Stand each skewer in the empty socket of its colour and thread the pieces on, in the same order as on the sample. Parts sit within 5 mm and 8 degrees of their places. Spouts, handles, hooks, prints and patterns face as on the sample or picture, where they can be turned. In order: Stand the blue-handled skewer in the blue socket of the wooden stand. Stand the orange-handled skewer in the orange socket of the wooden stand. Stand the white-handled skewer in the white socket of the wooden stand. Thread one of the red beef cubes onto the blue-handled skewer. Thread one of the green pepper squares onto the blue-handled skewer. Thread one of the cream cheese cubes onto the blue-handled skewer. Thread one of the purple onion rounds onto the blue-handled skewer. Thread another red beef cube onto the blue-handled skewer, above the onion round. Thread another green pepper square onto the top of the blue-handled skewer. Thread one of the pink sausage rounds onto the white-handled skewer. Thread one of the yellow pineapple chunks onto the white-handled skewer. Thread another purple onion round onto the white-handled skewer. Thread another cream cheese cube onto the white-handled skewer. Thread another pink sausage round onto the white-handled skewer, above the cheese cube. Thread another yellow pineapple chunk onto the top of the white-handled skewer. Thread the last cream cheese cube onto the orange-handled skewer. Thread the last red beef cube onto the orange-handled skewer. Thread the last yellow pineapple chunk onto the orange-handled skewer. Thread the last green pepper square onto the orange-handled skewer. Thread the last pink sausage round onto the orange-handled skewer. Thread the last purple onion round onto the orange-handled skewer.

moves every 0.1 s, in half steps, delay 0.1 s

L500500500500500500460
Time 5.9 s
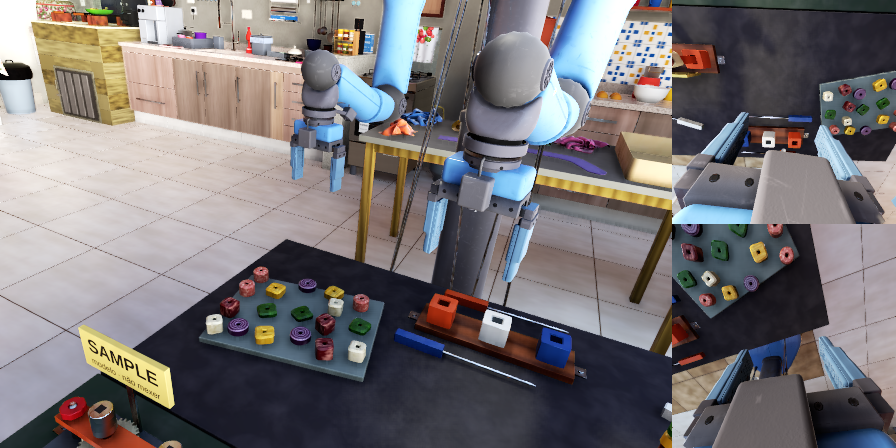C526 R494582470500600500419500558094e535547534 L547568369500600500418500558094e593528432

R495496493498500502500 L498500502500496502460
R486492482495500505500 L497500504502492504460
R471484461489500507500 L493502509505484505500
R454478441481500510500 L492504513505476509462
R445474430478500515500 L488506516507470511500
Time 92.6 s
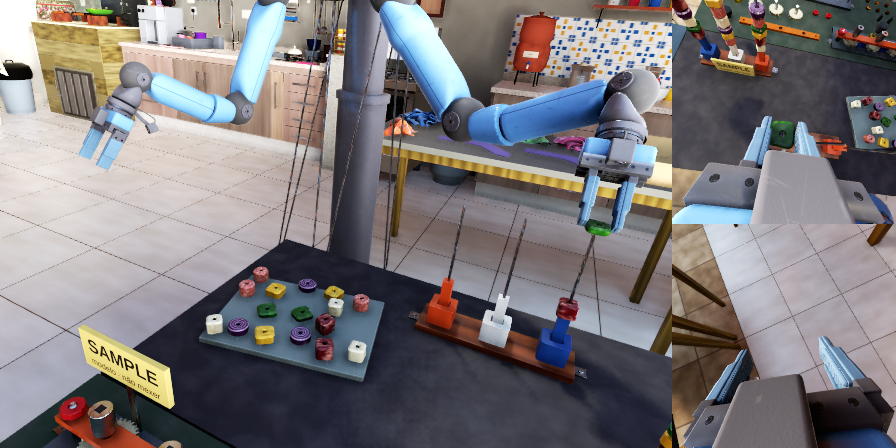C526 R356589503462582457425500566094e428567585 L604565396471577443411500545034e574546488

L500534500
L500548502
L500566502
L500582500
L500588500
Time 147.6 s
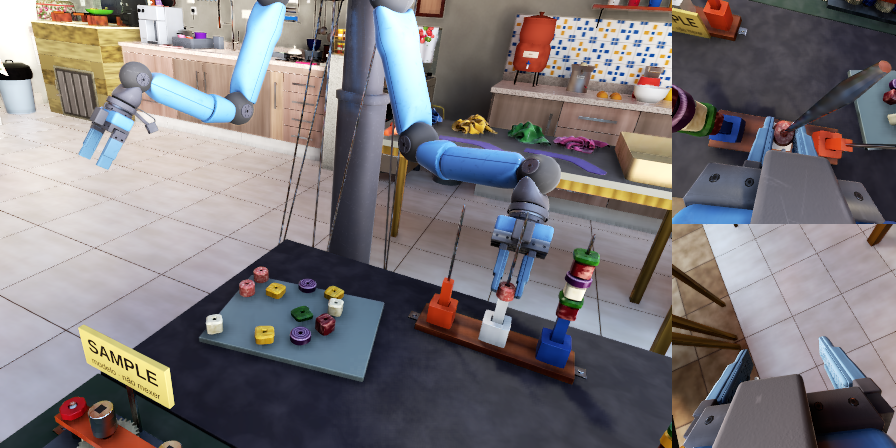C526 R356589503462582457425500566094e428567585 L582604407471576442411500545029e554565507

hold
hold
L501496504
L508492517
L514490532
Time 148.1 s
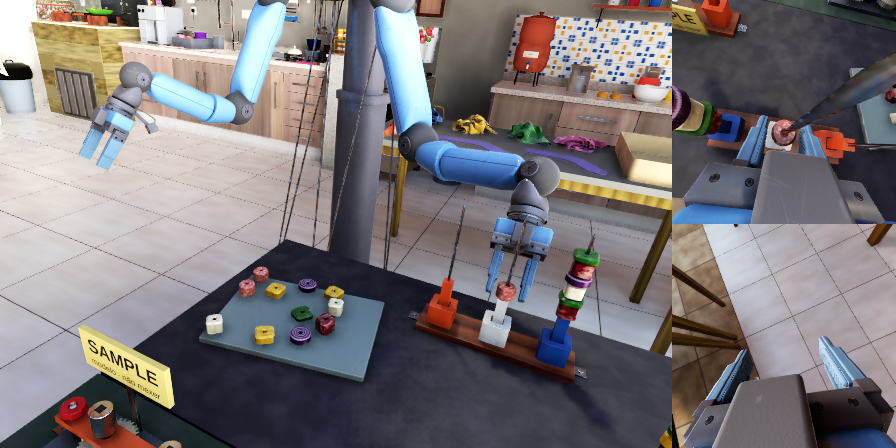C526 R356589503462582457425500566094e428567585 L582605407471577443411500545045e554565507

L515490553500498500500
L504490564502496500500
L470498562502490500500
L436508553502484500500
L413514547504480499500
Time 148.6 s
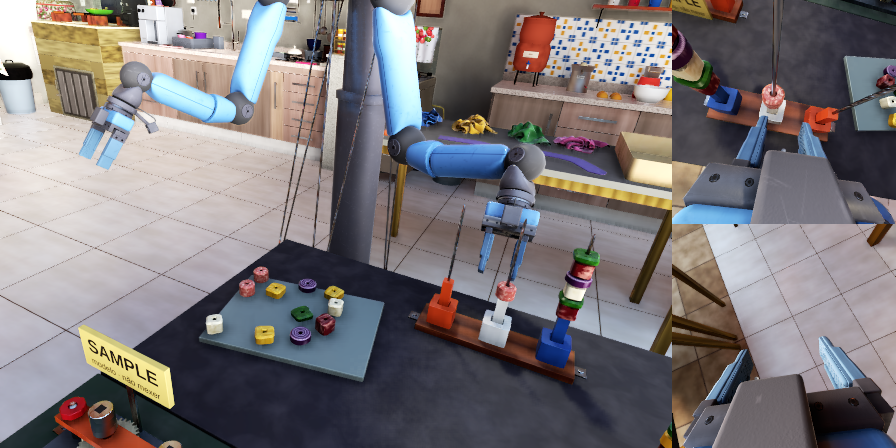C526 R356589503462582457425500566094e428567585 L580604422475577442408500540045e549570518

L405516544504480499500
L402518539502480500500
L403516531500480500500
L401516513500482500500
L398514493500484500500
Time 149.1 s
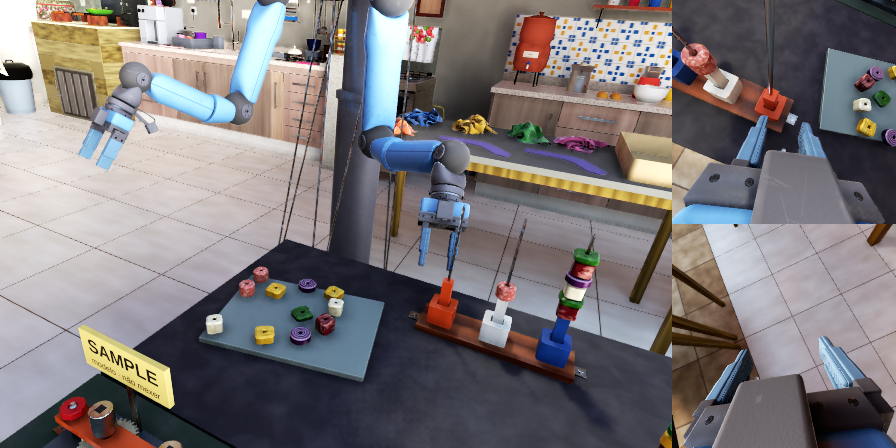C526 R356589503462582457425500566094e428567585 L554608433487579440402500521045e532574539

L400512473500486500500
L402512458500486502500
L405510452500488502500
L407508449498488500500
L407508449498488500500
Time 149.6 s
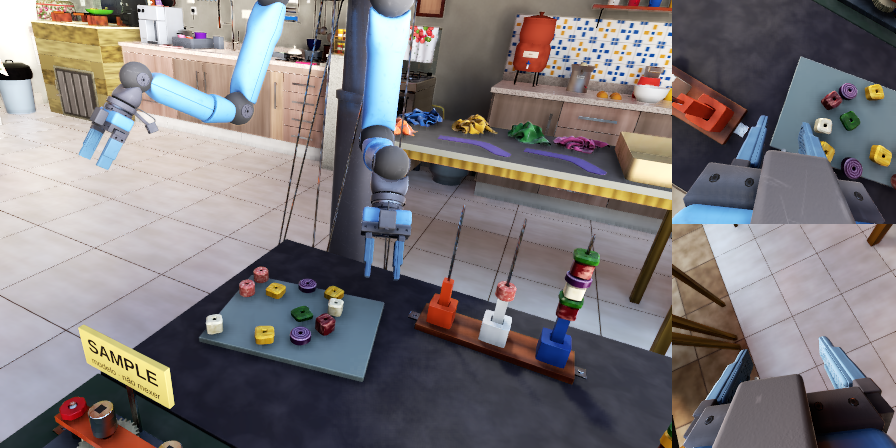C526 R356589503462582457425500566094e428567585 L527611423496579439400500508045e532574540

L405508450498488502500
L405510450498488502500
L407510449500488500500
L407508449500488500500
L407508449498488500500
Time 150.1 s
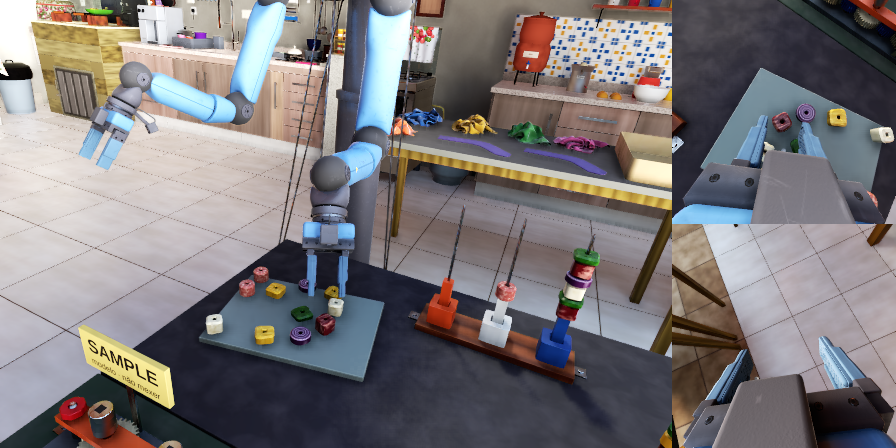C526 R356589503462582457425500566094e428567585 L500614410503578437400501496045e527572524

L409508453498488500500
L414506457498490502500
L435504466498492502500
L459502477498494500500
L481500490
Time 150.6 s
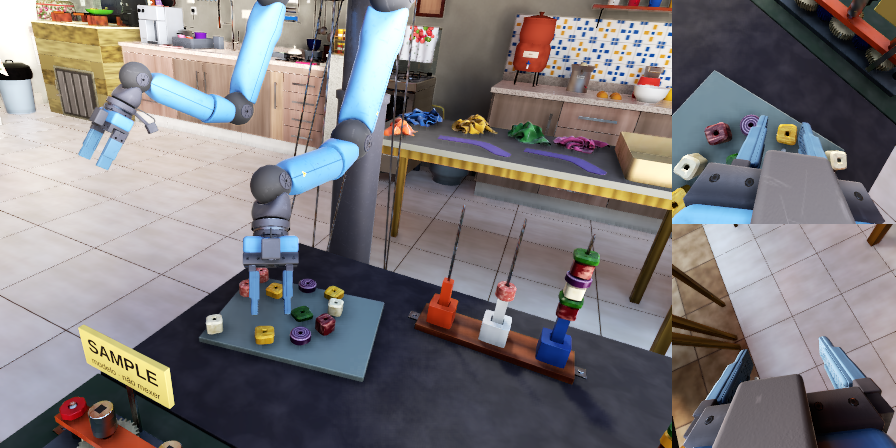C526 R356589503462582457425500566094e428567585 L479616398509577437401500486045e513565506

L494500499
hold
hold
L502514500
L502528500
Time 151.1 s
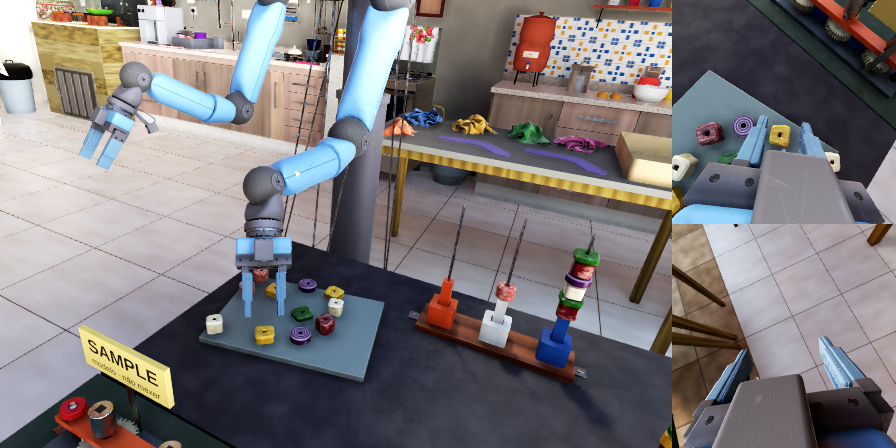C526 R356589503462582457425500566094e428567585 L477617398510577436401500485045e511564504

L500538500
L500542500
L500536502
L500522500
L500510500
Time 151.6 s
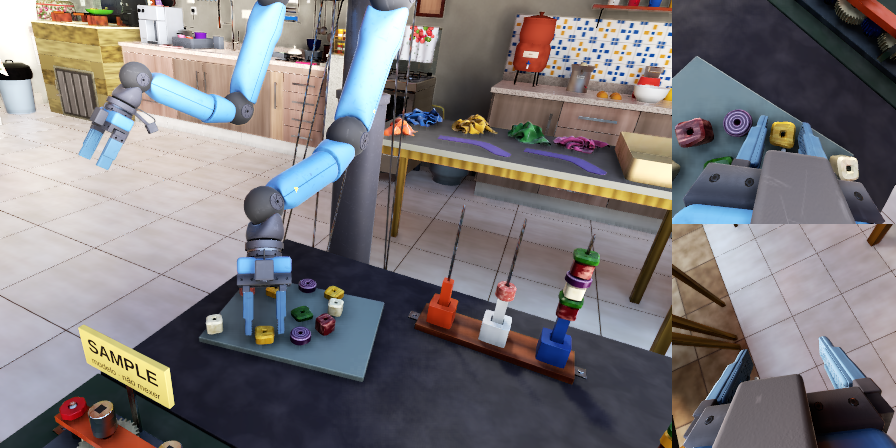C526 R356589503462582457425500566094e428567585 L477627398510577436401500485045e510563502

hold
hold
L500498500500500500485
hold
hold
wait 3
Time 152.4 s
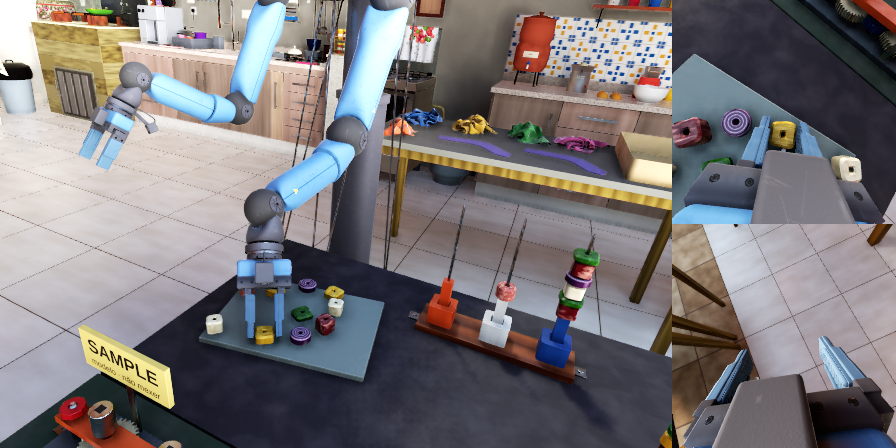C526 R356589503462582457425500566094e428567585 L477627397510577436401500485034e510563502

hold
hold
L500484500
L502462502
L512438502500502500500
L527422503502504500500
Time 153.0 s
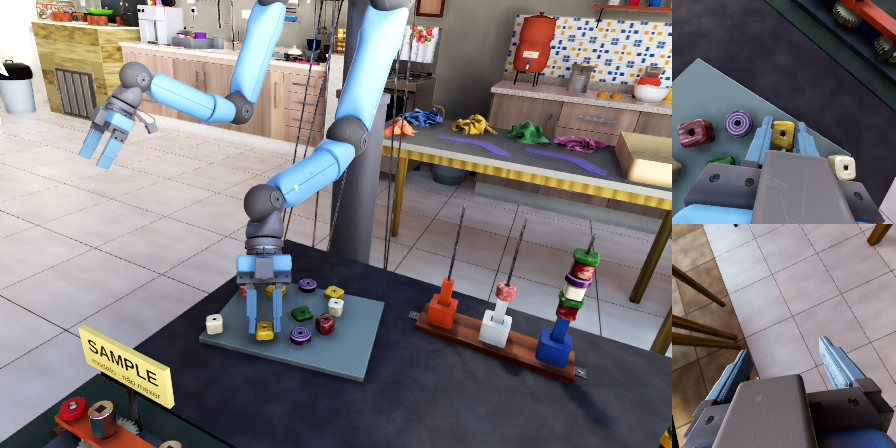C526 R356589503462582457425500566094e428567585 L477624398510577436401500485032e511563503

L551422506502508500500
L573434507502512500500
L586444507502514500500
L590448507502514500500
L590450509502514500500
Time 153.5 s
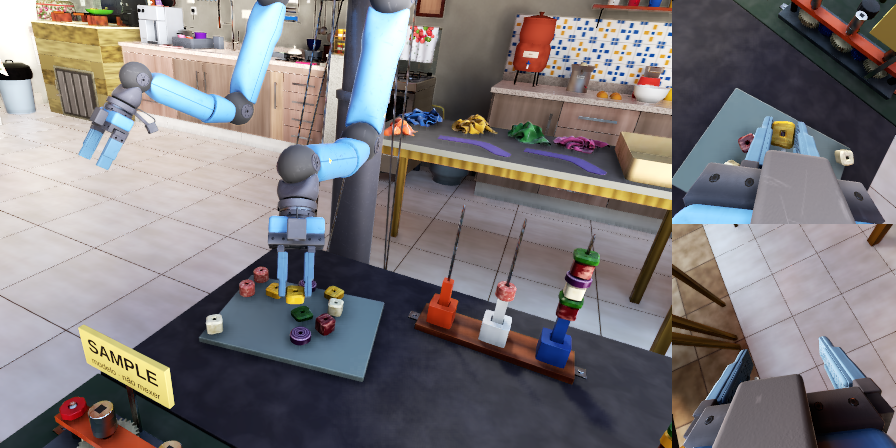C526 R356589503462582457425500566094e428567585 L492605399504578437400500494032e520568509

L588450509502514500500
L588448509502514500500
L588448509502514500500
L588448509500514500500
L588448507500514500500
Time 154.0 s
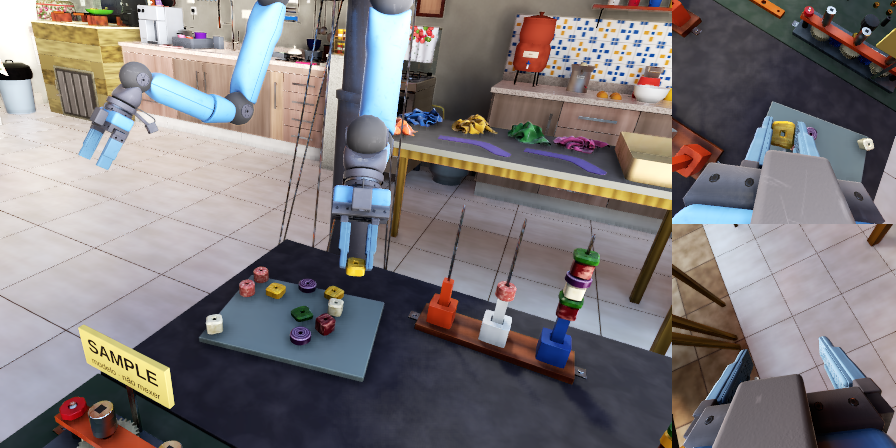C526 R356589503462582457425500566094e428567585 L516591401495579439400500508032e529570512

L588448507500516500500
L588448509500516500500
L588450509500514500500
L588448509500514500500
L588448509500514500500
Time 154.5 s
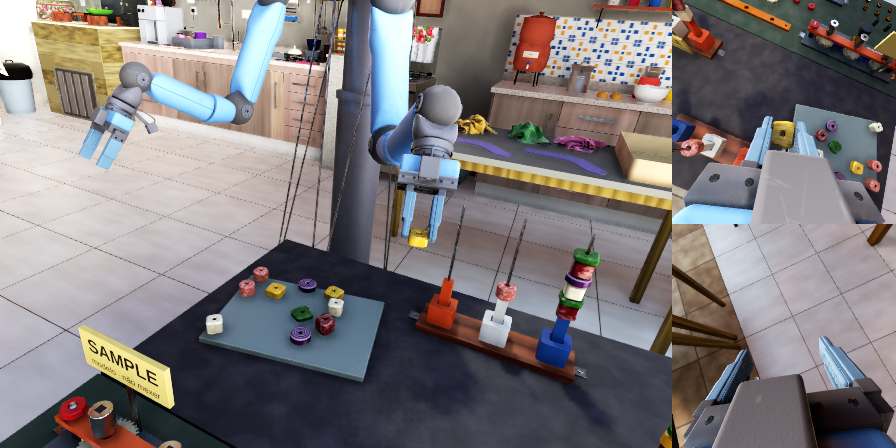C526 R356589503462582457425500566094e428567585 L541576403485579440403499523032e538568508

L588448509498514500500
L590454509498514500500
L592460508498516500500
L594472508498516500500
L590484509498514500500
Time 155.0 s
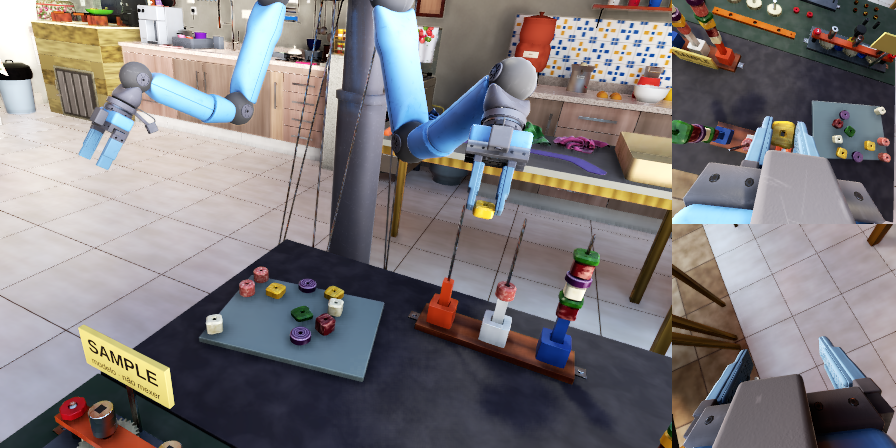C526 R356589503462582457425500566094e428567585 L565563405476578442407499537032e551562500

L569494507498510500500
L545500506498506500500
L521502503500504500500
hold
hold
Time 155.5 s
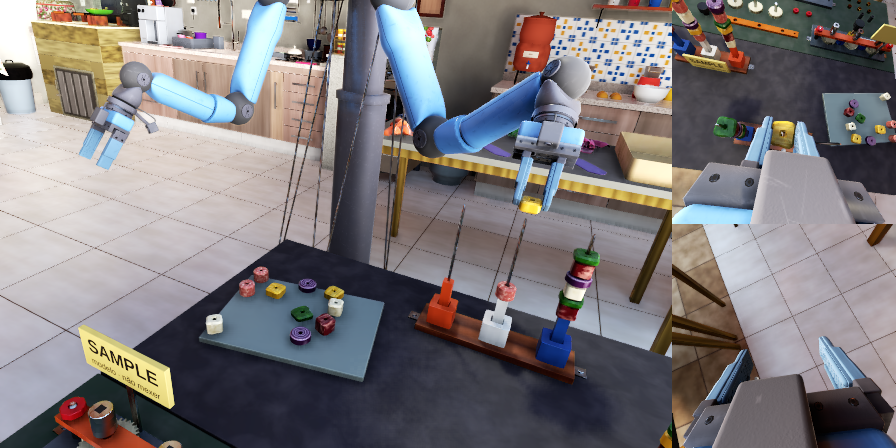C526 R356589503462582457425500566094e428567585 L582562407470577443411499545032e561558497

hold
L500512500500498498500
L498522500
L498526500
L498526500
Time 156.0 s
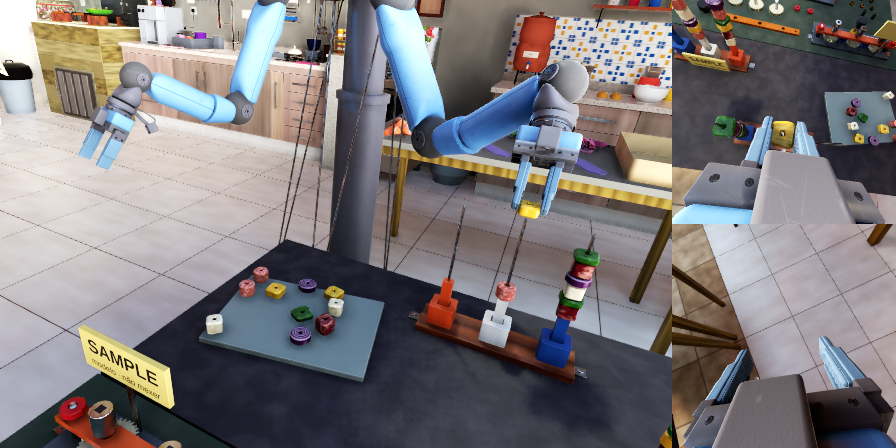C526 R356589503462582457425500566094e428567585 L581564407472577443410500545032e560559498

L500534500
L500546500
L500566500
L500580500
L500588500
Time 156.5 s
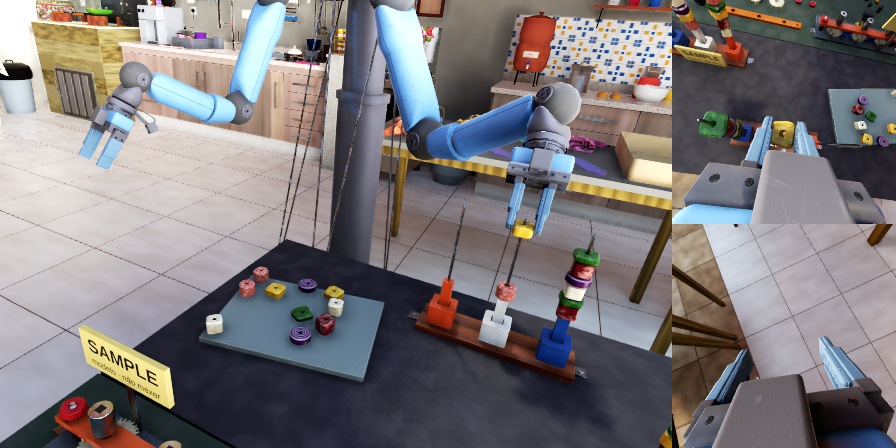C526 R356589503462582457425500566094e428567585 L581575407472577442411500545032e557562502

L500588500
L500578500
L500566502
L500550502
L500534500
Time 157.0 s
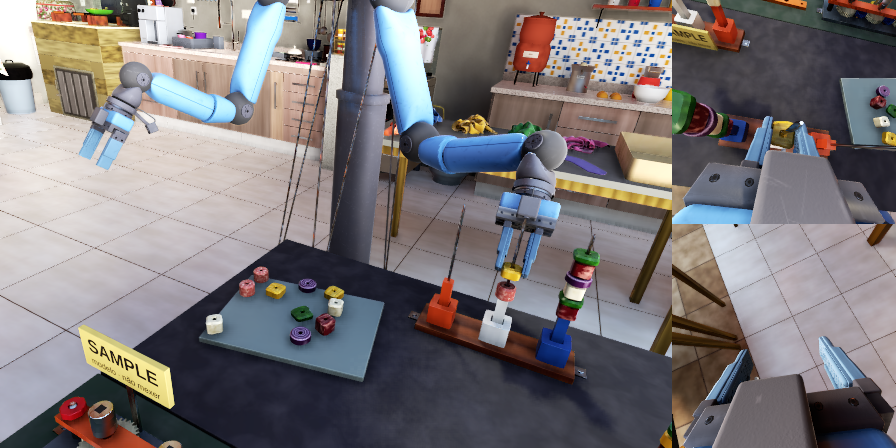C526 R356589503462582457425500566094e428567585 L581595407471577442411500545032e555564506

L500520500
hold
hold
hold
L500508500502500500515
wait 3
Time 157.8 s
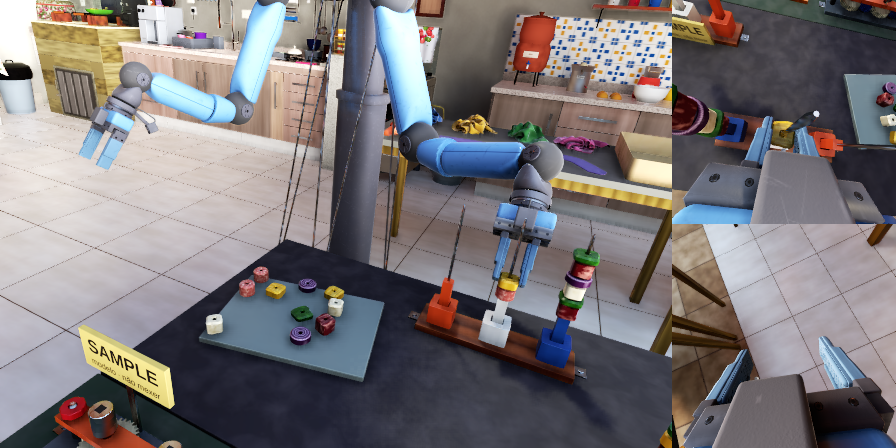C526 R356589503462582457425500566094e428567585 L581598407472577442411500545032e554565506

hold
L500502498500500500500
L503496508
L511492525
L516488546
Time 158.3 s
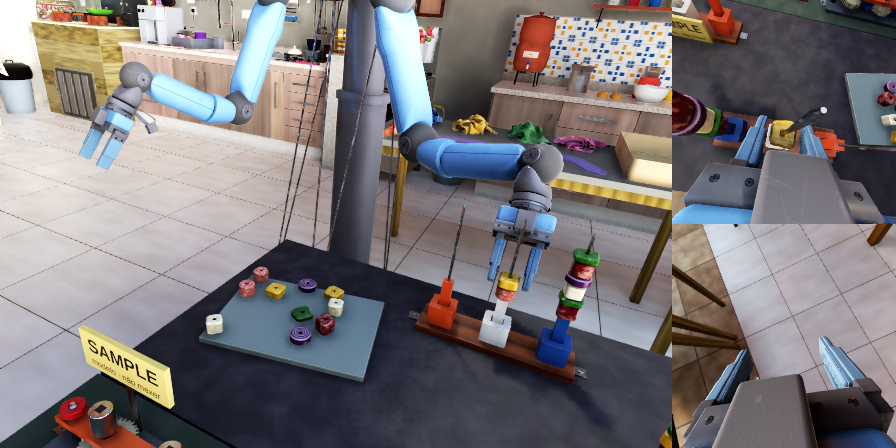C526 R356589503462582457425500566094e428567585 L582599407472577443411500545047e554565507

L517486566
L497494571
L461506559
L429516547
L408522538
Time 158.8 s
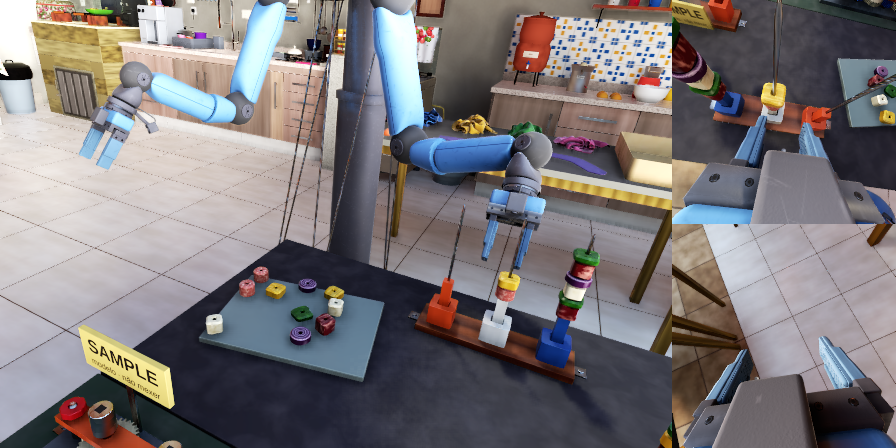C526 R356589503462582457425500566094e428567585 L581598423472577442410500544047e549570518

L399522529
L396522521
L395522515
L395522513
L393522512
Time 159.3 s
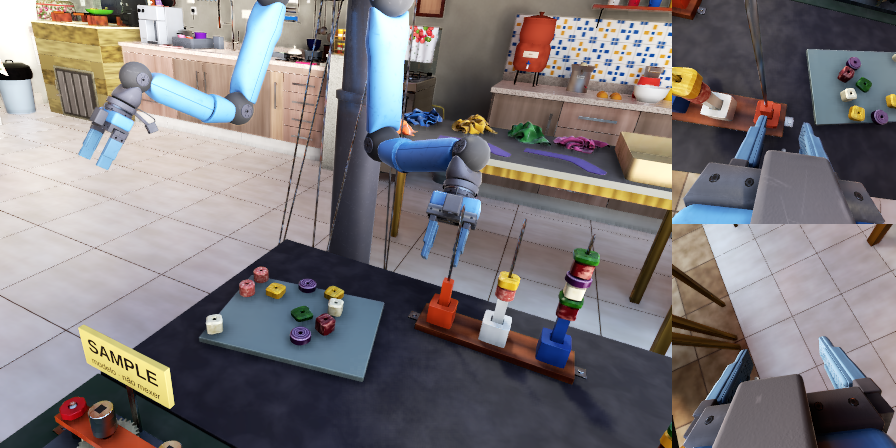C526 R356589503462582457425500566094e428567585 L554604431472577443410501544047e535574534

L393520512
L393520514
L395522513
L395522512
L395520512
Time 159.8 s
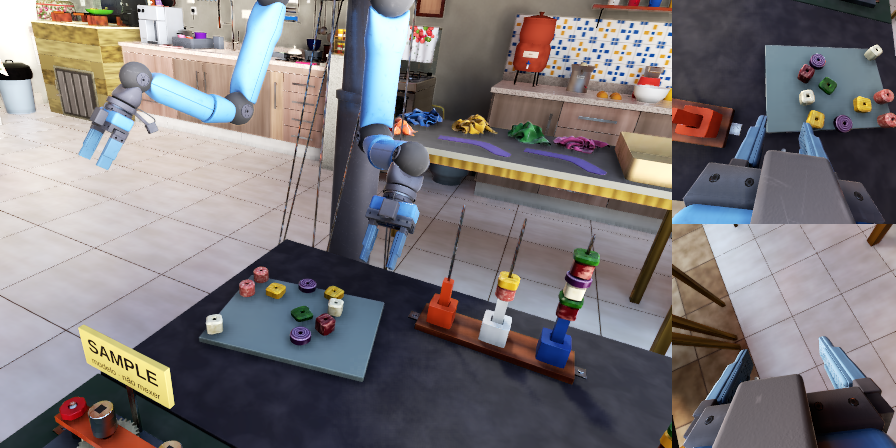C526 R356589503462582457425500566094e428567585 L524610435472577443410501544047e531574547

L395520512
L397522511
L412518509
L438512506
L464506505
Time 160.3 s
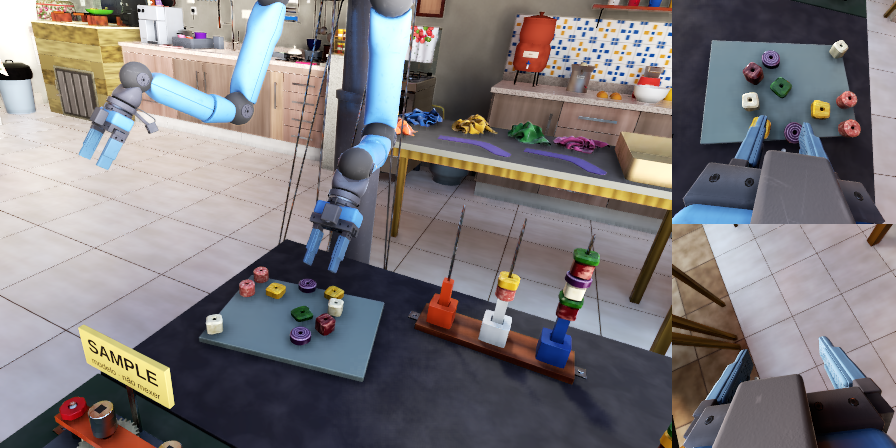C526 R356589503462582457425500566094e428567585 L497615438472577442410501544047e535573549

L486502502
L498500500
hold
hold
L500514500
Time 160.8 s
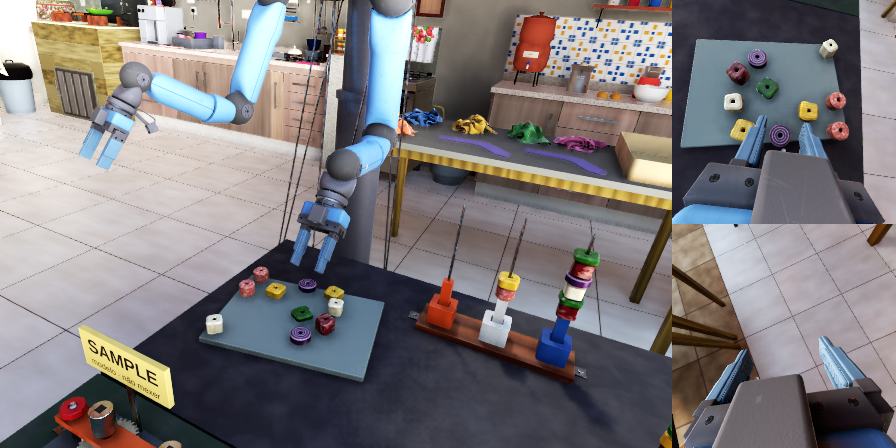C526 R356589503462582457425500566094e428567585 L492616439472577443410500545047e535574548

L502528500
L502538500
L500542500
L500536500
L500524502
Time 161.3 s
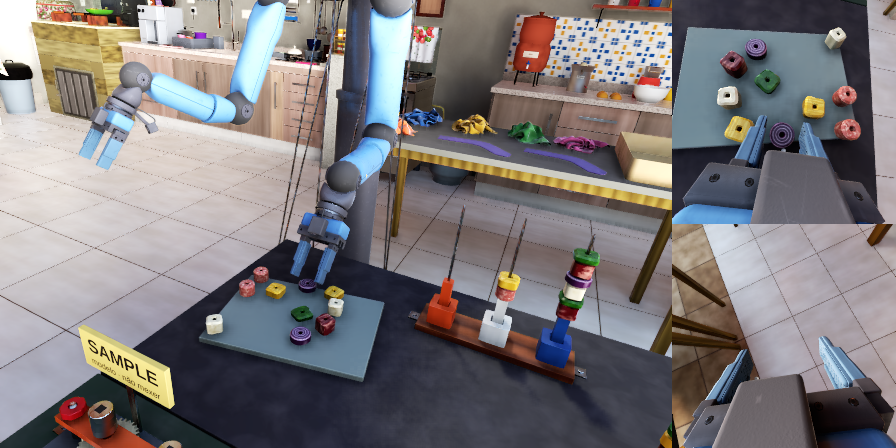C526 R356589503462582457425500566094e428567585 L492624438472577443411500545047e535574548

L500510502
L500504502
hold
L500498500500500500485
hold
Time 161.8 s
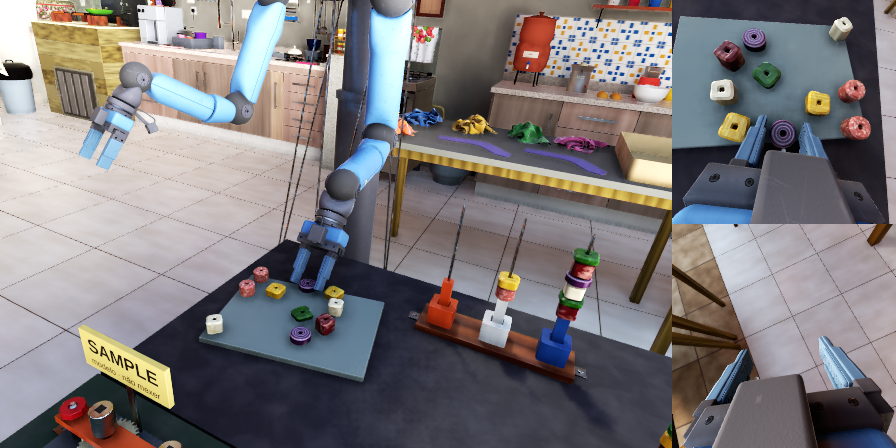C526 R356589503462582457425500566094e428567585 L492628439472577443411500545047e535574547

hold
L500500500
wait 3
L500500500500500500497
hold
hold
L502482500
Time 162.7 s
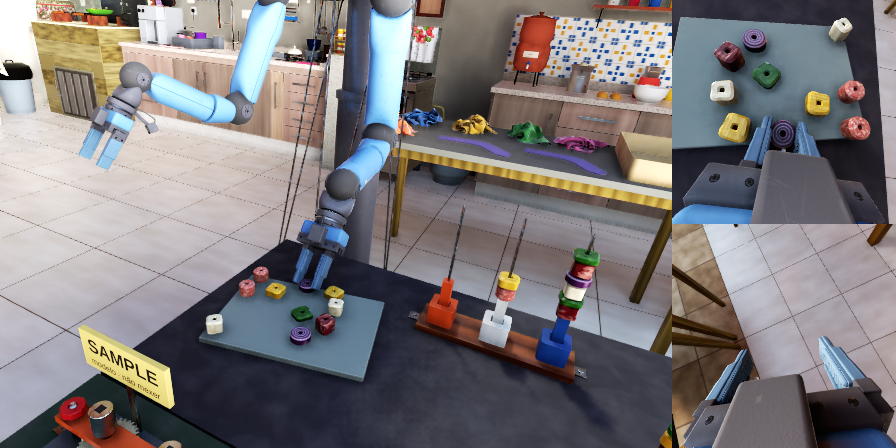C526 R356589503462582457425500566094e428567585 L492627439472577443411500545034e535574547

L502462500
L511436495
L525416487
L545414476
L563424470
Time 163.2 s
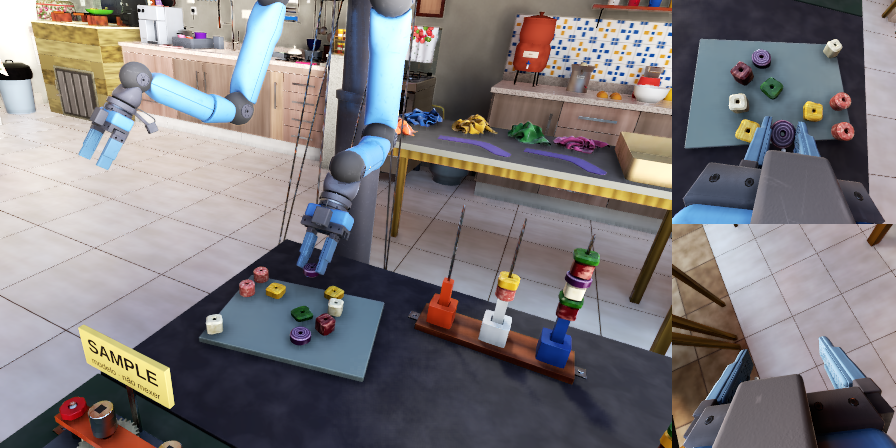C526 R356589503462582457425500566094e428567585 L495614437472577443411500545034e534574547

L572432465
L574434462
L576436462500500500500
L578434462
L578436464
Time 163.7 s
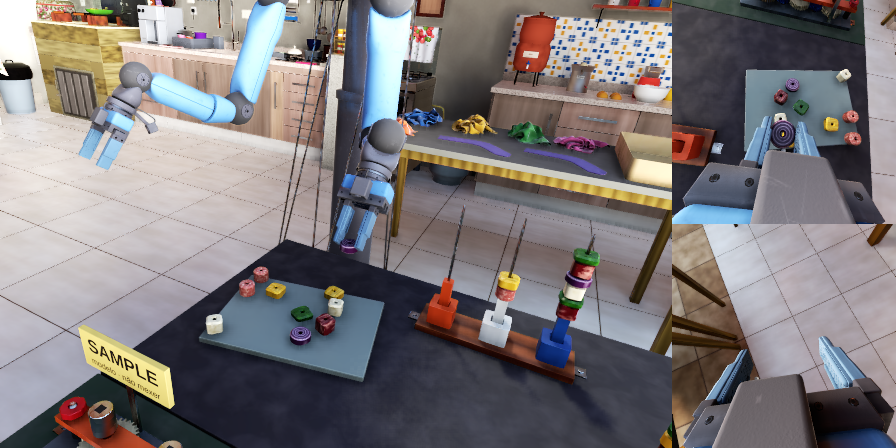C526 R356589503462582457425500566094e428567585 L514595428471577443411500545034e532574538

L576436464
L576434462
L576434462
L576436462
L578438464
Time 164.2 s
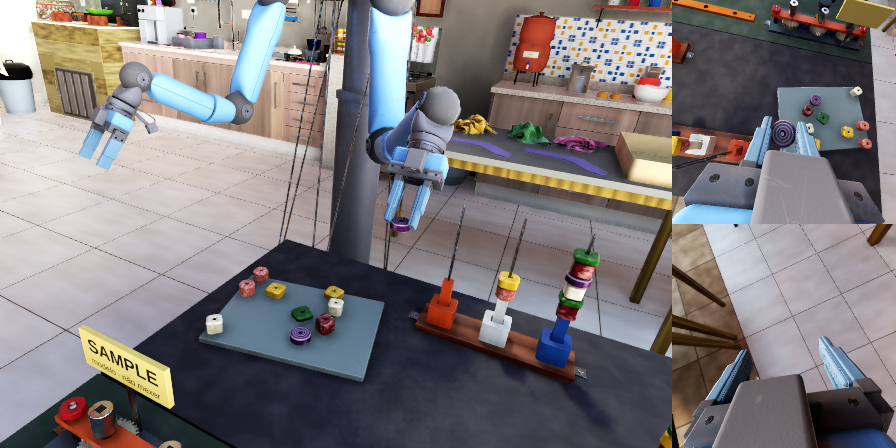C526 R356589503462582457425500566094e428567585 L535577417471577443411500545034e537571519

L583442467
L589450472
L596462478
L601474483
L602486491
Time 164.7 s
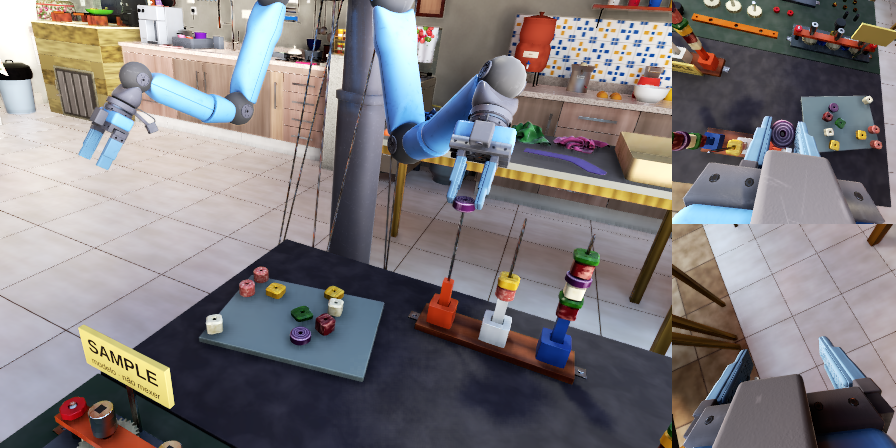C526 R356589503462582457425500566094e428567585 L558563408471577443411500545034e549564502

L596496496
L575502501
L549502502
L522502501
L506500499
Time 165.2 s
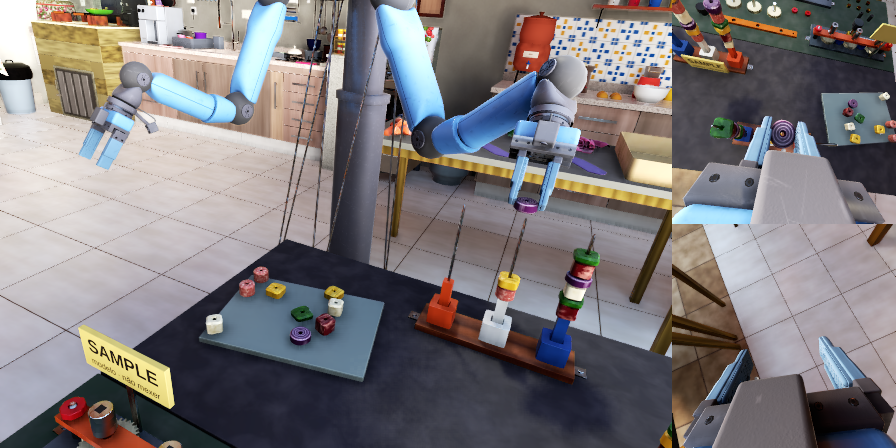C526 R356589503462582457425500566094e428567585 L581562407471577443411500545034e560559497

hold
hold
L498512500
L498524500
L500526500
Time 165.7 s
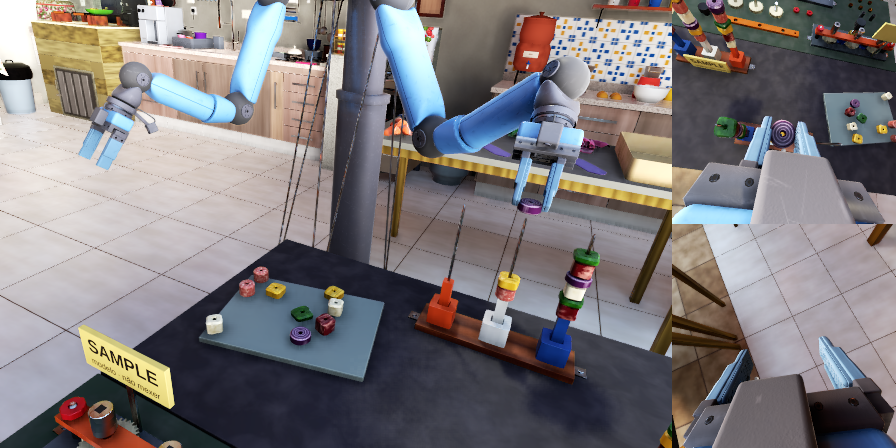C526 R356589503462582457425500566094e428567585 L581563407471577443411500545034e560559498

L500528500
L500542500
L498562502
L500580500
L500592498
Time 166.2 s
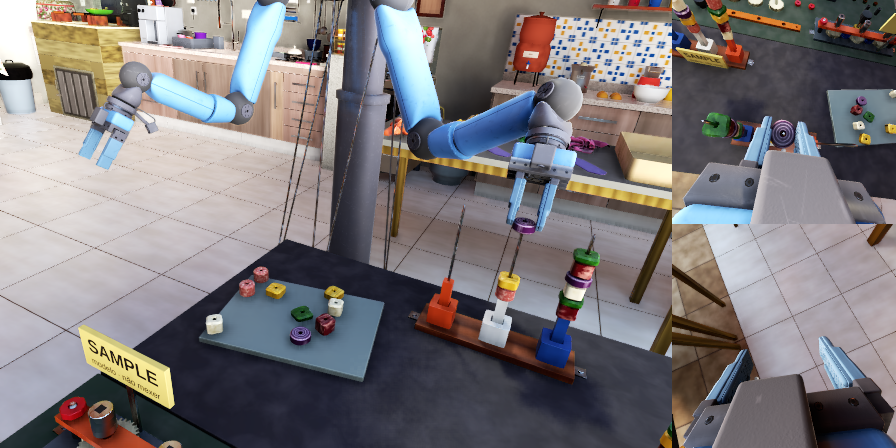C526 R356589503462582457425500566094e428567585 L581572407471576442411501545034e558561501

L500590498
L498580500
L500558502
L500540502
L498524500
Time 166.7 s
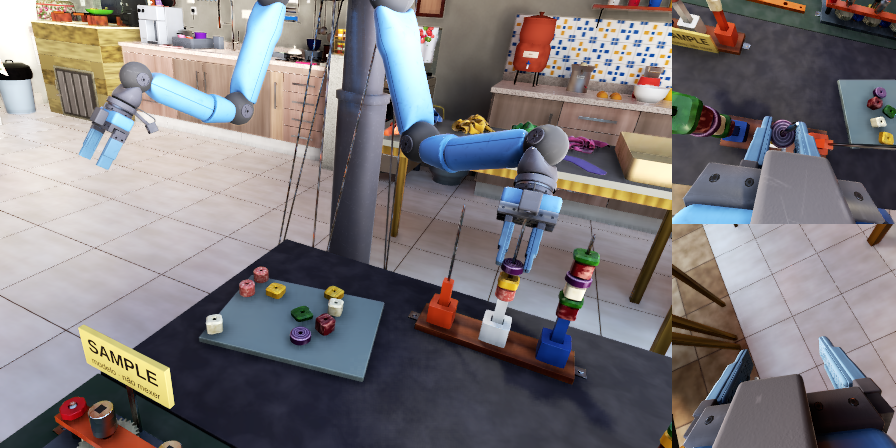C526 R356589503462582457425500566094e428567585 L581592407471576442411500545033e555564506

hold
hold
L500506500502500500511
hold
hold
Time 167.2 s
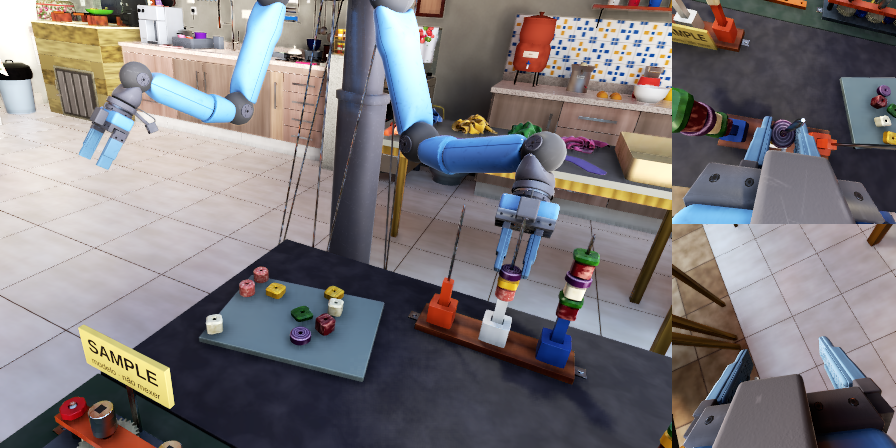C526 R356589503462582457425500566094e428567585 L581594407471576442411500545034e555564506

L500502498500500500500
L500498502
L508494517
L514490532500500500497
L513490551
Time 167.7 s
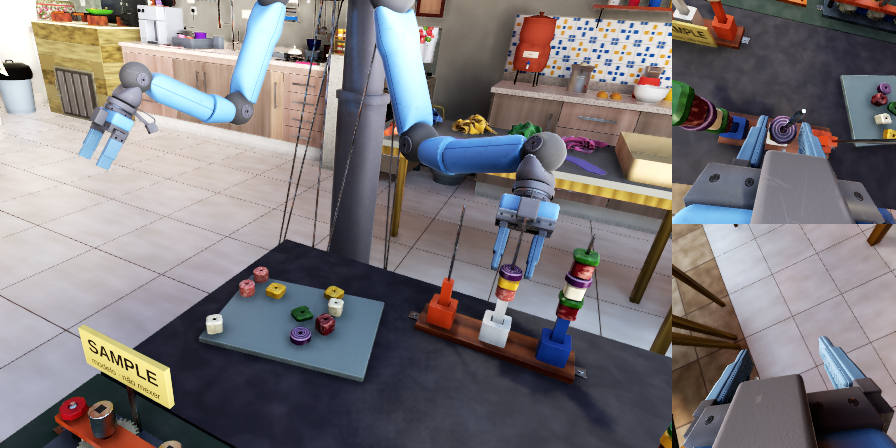C526 R356589503462582457425500566094e428567585 L582594409471577443411500545044e555565507

L504494564500498500500
L474508562500494500500
L438522552500492500500
L417530543500490500497
L408532538502490500500
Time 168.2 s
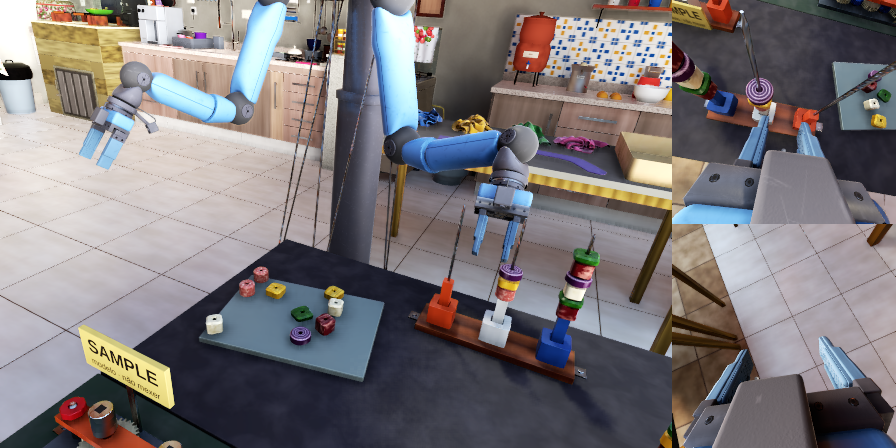C526 R356589503462582457425500566094e428567585 L575596424474577441408500540038e547571520

L405534528502490500500
L403532516500490502500
L400532505500490502500
L400530493500490500500
L401528482498492500500
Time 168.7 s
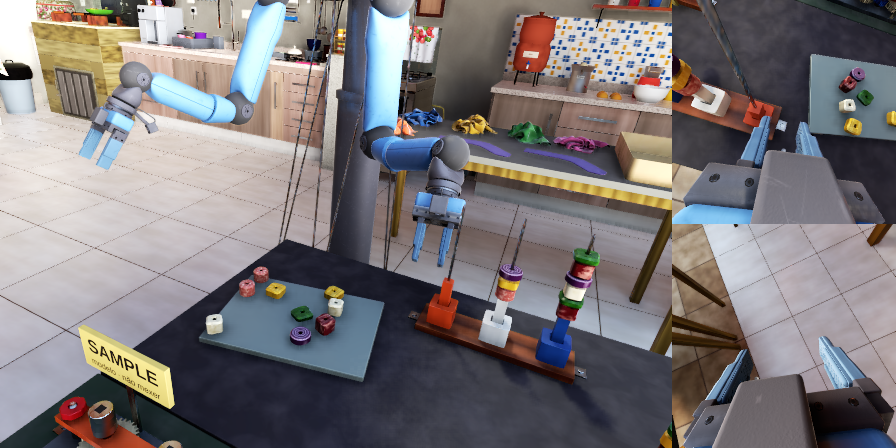C526 R356589503462582457425500566094e428567585 L548605430480577440405500531038e533574537

L400526475498492500500
L402524472500492500500
L402524472500492502500
L404524472498492502500
L410524473498494500500
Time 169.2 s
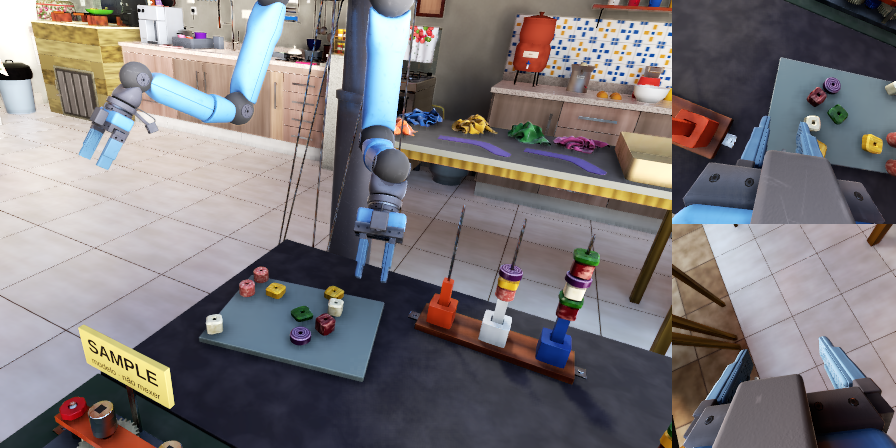C526 R356589503462582457425500566094e428567585 L521612423486577438403500523038e532574540

L431518481500496500500
L454510488500496502500
L479504495
hold
hold
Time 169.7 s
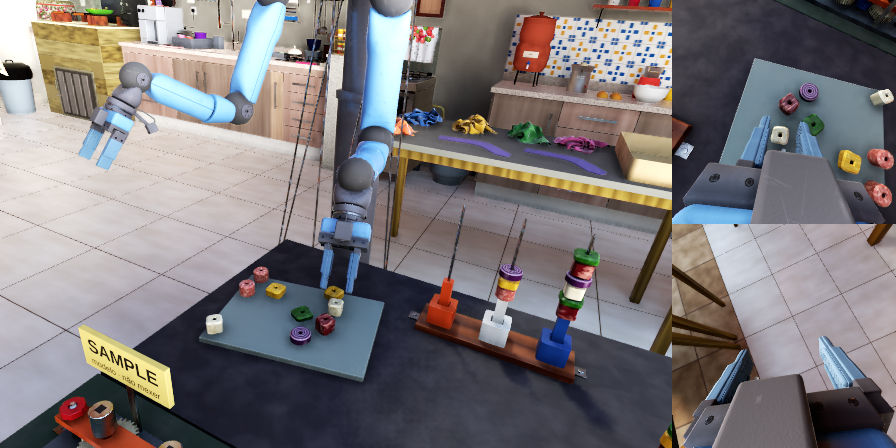C526 R356589503462582457425500566094e428567585 L507616419488577437402500519038e531574535

hold
L500500500
L500508500
L500522500
L502534500
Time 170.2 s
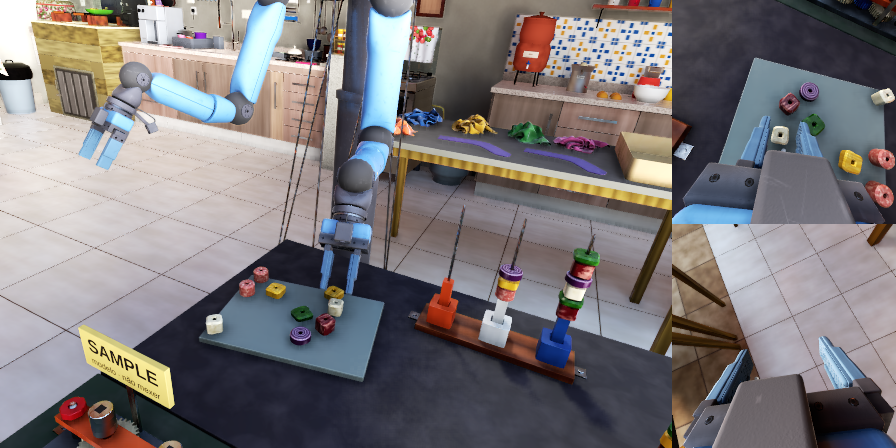C526 R356589503462582457425500566094e428567585 L507617419487577437402500519038e531574535

L502542500
L500540500
L500530500
L500518500
hold
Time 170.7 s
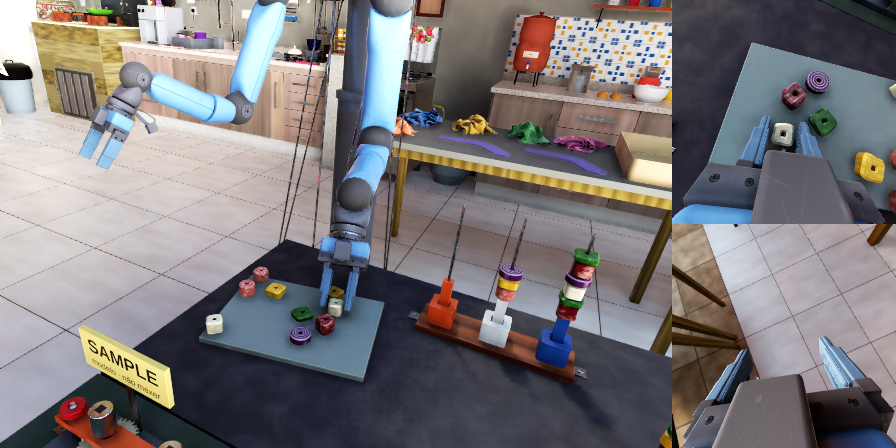C526 R356589503462582457425500566094e428567585 L508627419487577437402500519038e531574534

hold
L500498500500500498487
hold
L500500500500500500500
hold
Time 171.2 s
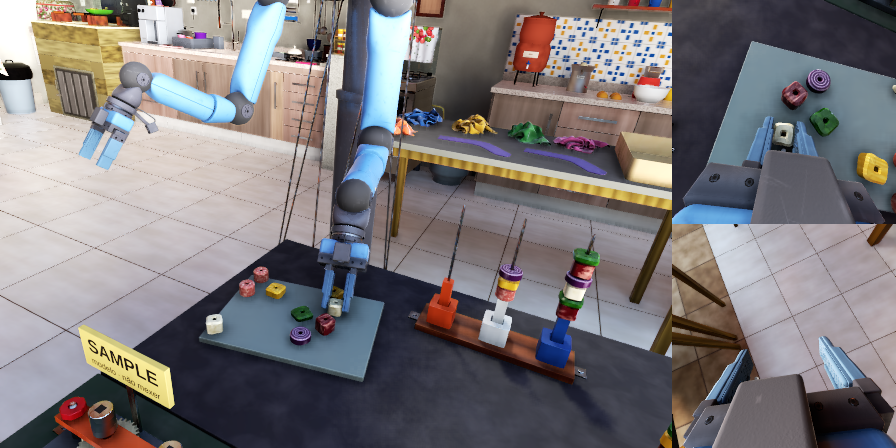C526 R356589503462582457425500566094e428567585 L508627419488577437402501519028e531574534

hold
hold
L500482502
L502462502
L508436499
L518416496500502500500
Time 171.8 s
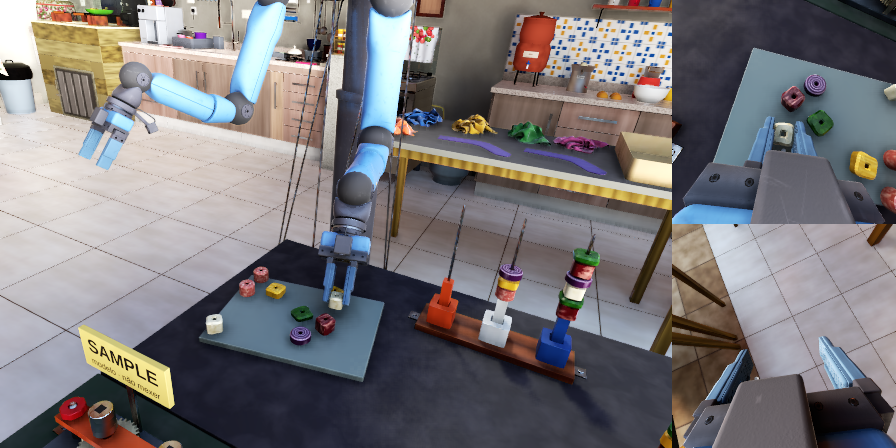C526 R356589503462582457425500566094e428567585 L508622419488577437402500519028e531574535

L537408493500504500500
L553412491502506500500
L561416490502506500500
L565420490500508500500
L567420487500508500500
